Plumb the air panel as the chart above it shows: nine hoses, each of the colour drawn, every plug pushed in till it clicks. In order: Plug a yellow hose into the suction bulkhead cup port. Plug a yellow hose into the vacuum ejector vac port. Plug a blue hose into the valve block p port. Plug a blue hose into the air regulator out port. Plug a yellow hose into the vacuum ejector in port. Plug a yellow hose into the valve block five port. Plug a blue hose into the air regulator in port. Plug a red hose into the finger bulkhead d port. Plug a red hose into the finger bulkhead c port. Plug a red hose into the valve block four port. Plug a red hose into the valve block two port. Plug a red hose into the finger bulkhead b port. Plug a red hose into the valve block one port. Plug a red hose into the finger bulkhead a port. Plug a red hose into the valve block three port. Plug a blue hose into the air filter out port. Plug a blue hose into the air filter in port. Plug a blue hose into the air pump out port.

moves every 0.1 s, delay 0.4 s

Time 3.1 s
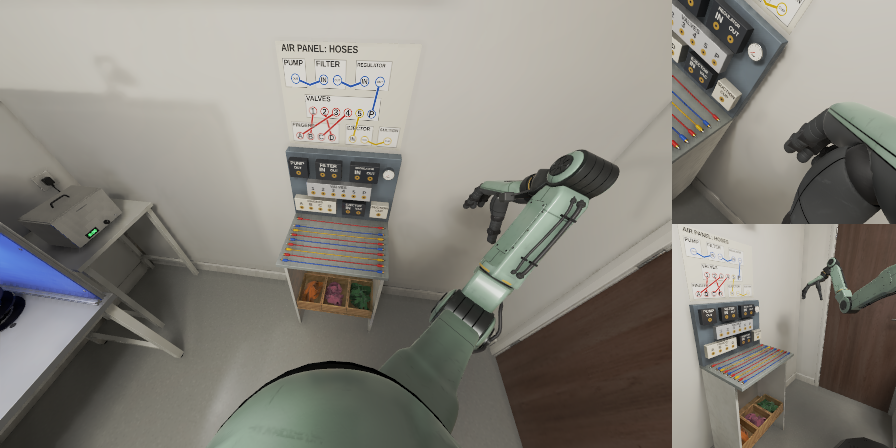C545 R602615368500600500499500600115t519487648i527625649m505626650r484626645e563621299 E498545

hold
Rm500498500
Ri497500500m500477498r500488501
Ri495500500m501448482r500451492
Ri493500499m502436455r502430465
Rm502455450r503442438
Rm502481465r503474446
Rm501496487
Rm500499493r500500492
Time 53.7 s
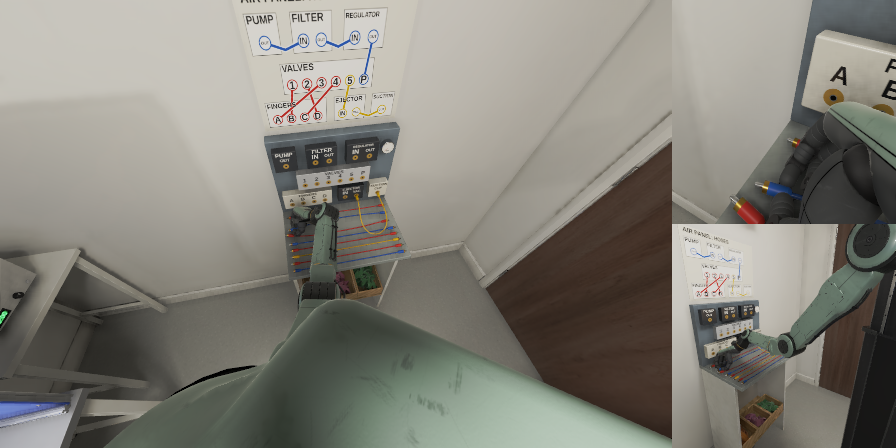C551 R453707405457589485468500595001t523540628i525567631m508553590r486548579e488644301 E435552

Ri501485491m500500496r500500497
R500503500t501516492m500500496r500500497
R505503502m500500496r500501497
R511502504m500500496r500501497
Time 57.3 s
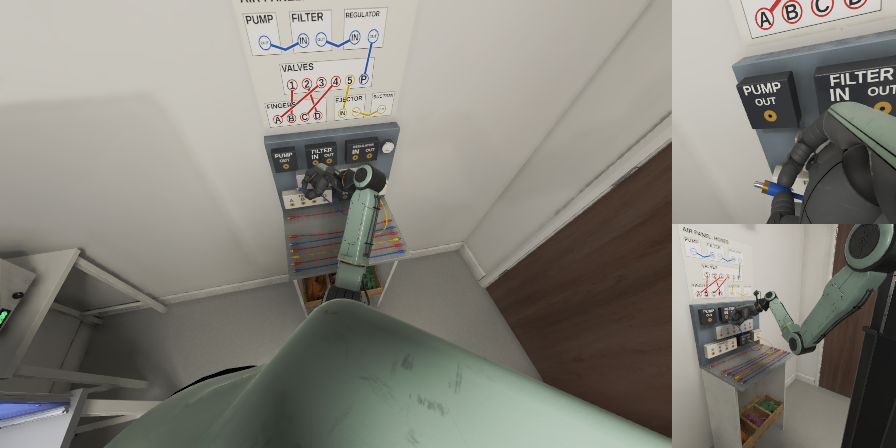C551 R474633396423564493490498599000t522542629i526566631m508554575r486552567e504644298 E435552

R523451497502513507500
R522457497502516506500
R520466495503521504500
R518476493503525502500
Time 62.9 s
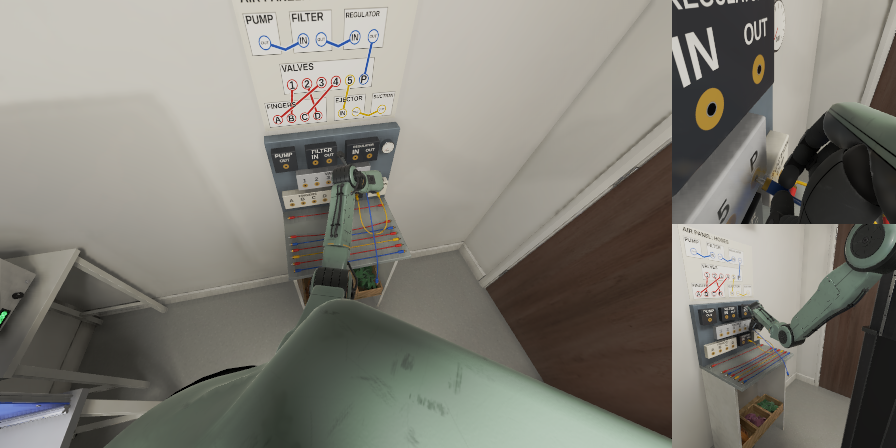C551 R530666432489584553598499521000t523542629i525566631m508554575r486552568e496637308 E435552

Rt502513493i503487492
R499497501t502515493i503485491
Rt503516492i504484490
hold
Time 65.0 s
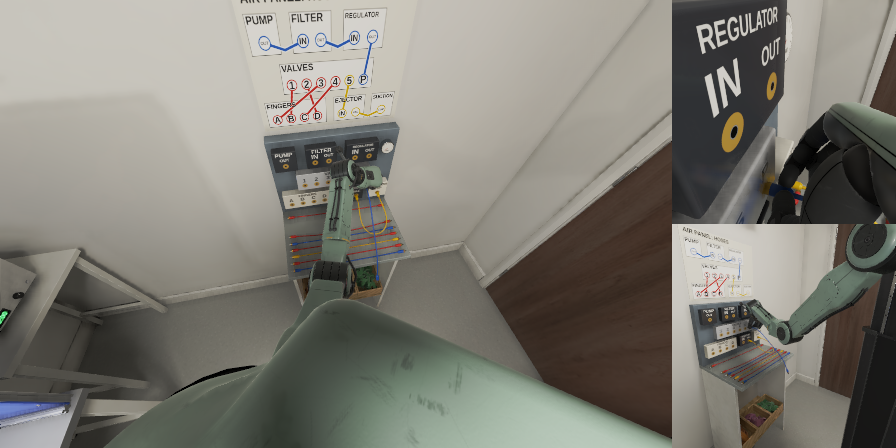C551 R529663434489584553598500520000t522543629i525567632m508554576r486552568e495635311 E435552

hold
R498500501t502514493i503485491
R497499501t500503499i500497499
R496499501t500499500i500501500
R496498501
R498493499t500498500i500500499
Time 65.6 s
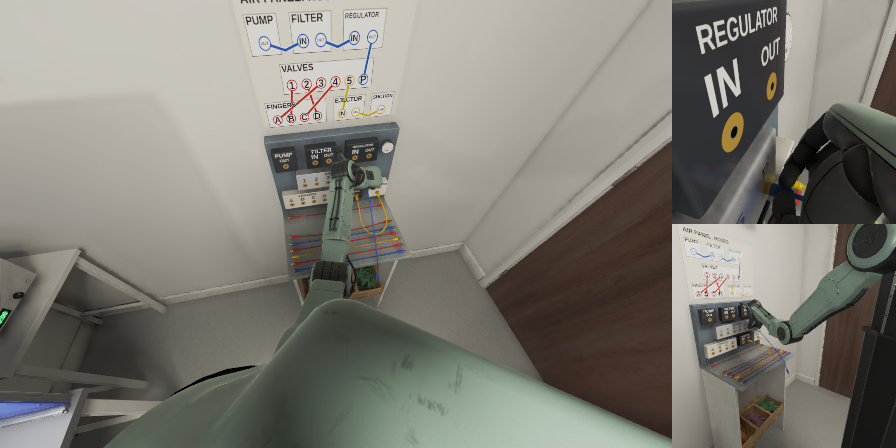C551 R529663435489584553598500520000t522543629i525567632m508554576r486552568e495635311 E435552

R499488496t500498500i500500499
R501484490t500495500i500502499
R502484487t500495500i499507499m500499505r500498505
R503490491m500498509r500499506
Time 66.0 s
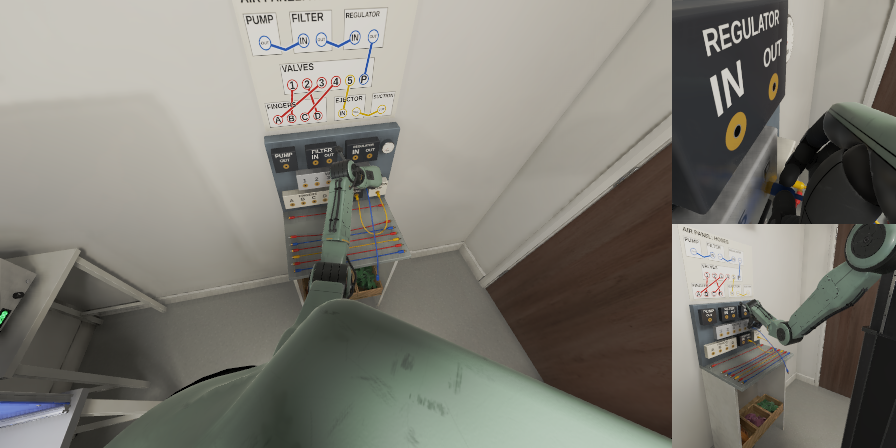C551 R528662434489584553598499521001t522542629i524569633m508554576r486552568e495635310 E435552

Rt501500500i500503499m500498509r500499506
R501501500m500500507r500499506
R499500500m500501505r500498505
R499500497500498499500t500498500i500502500r500498504
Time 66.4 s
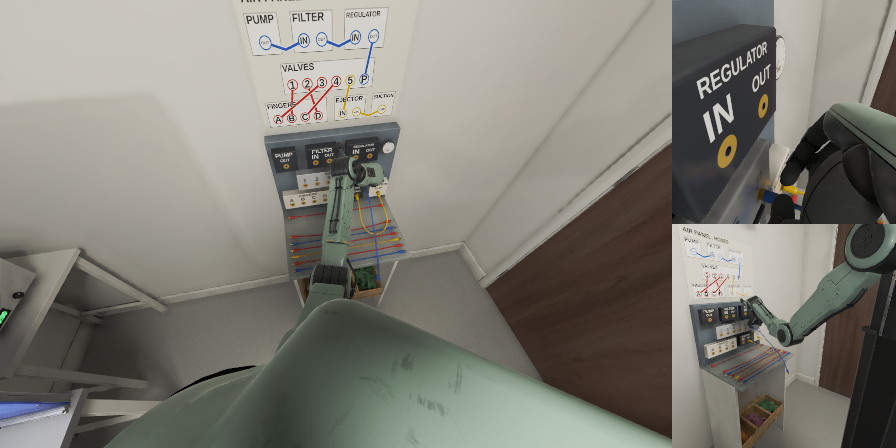C551 R529655430489584554598499521007t522537628i524574631m508553579r486551570e496637308 E435552

R500501484501490493500
R502503470502482486500
R503505462503478483500r500500501
R503504461504477482500
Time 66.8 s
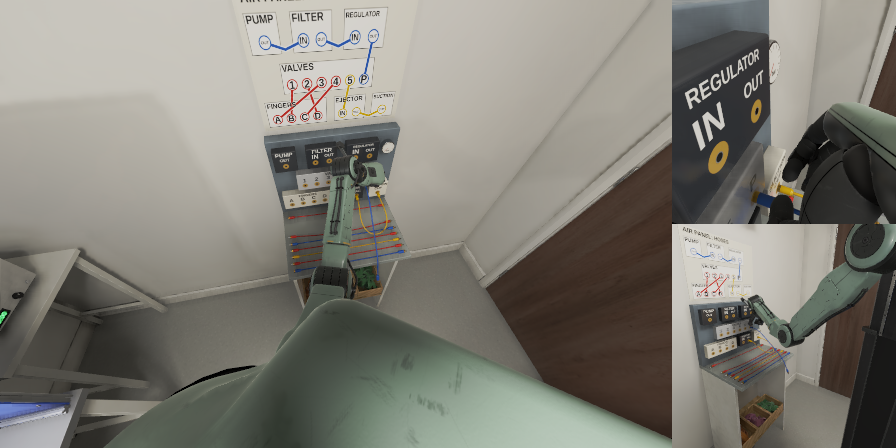C551 R529656430489584553598499522007t523538628i524575631m508553588r487549578e496638307 E435552

R502505461504477482500
R502506463503478483500
R503505467503479484500
R502504469502480485500
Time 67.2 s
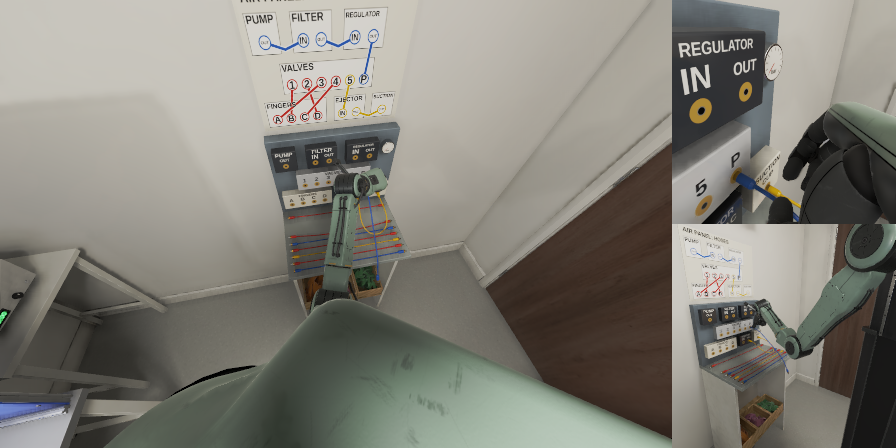C551 R530657417492585553586479546010t522536628i524577631m508553589r487548579e496652288 E435552

R502504469502481486500
R502504470503482487500
R502505471503482487500
R502505472502483487500
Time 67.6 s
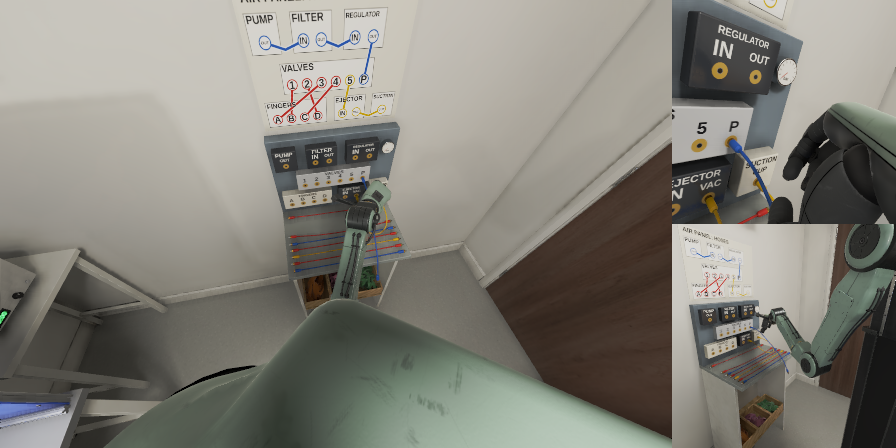C551 R531659402497584554558457569010t522536628i524577631m508553589r487548580e496661270 E435552

R502504472502483487500
R502504471502482487500
R503504471502482487500
R503504471502482487500
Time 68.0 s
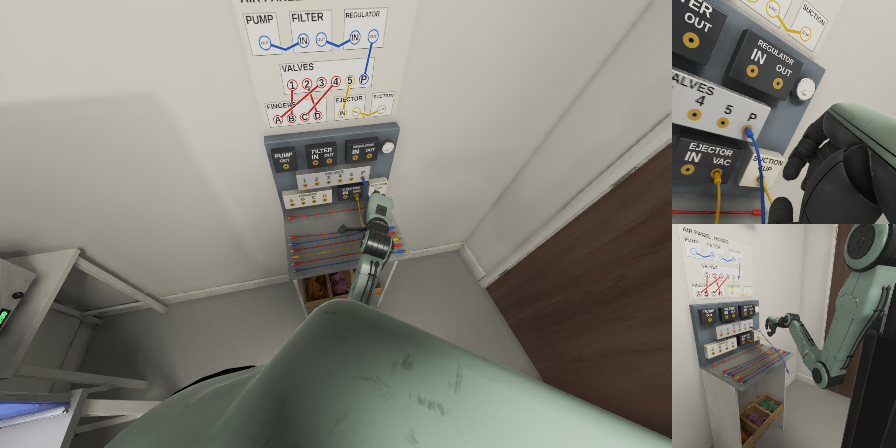C551 R531661389500582557527446579010t522536628i524577631m508553589r487548580e496664257 E435552

R502505470502481486500
R502507467502479484500
R503508466502477483500
R503513468502476482500
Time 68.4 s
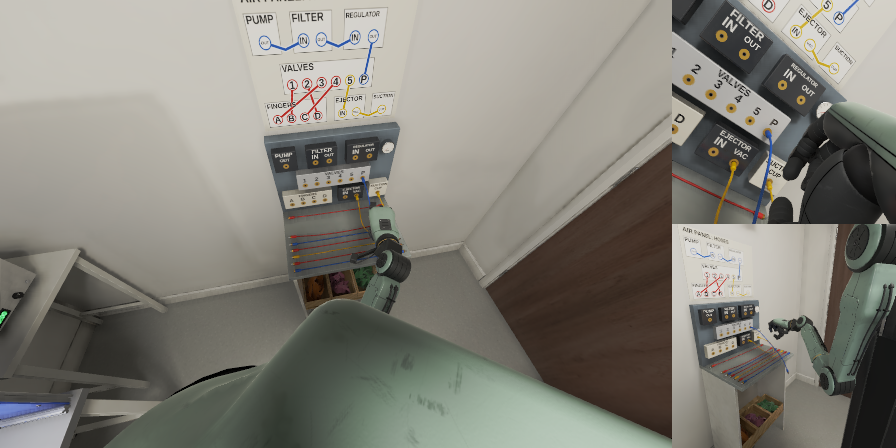C551 R532662376502580560494441580010t522536628i524577631m508553589r487548580e495665250 E435552

R503519470502474481500
R503526474502473480500
R503532480502472479500
R502538485501472479500
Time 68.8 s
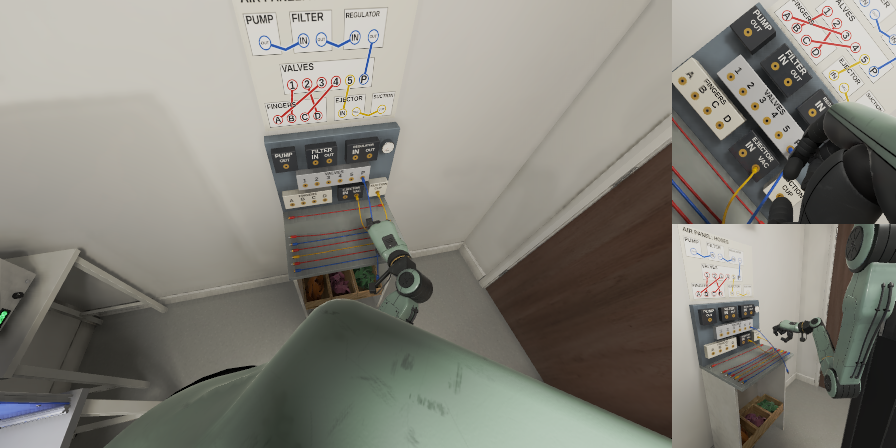C551 R533665362502577563455444570010t522536628i524577631m508553589r487548580e496666247 E435552

R502543489501472479500
R502547492502472478500
R502548494502472478500
R502547494502473478500
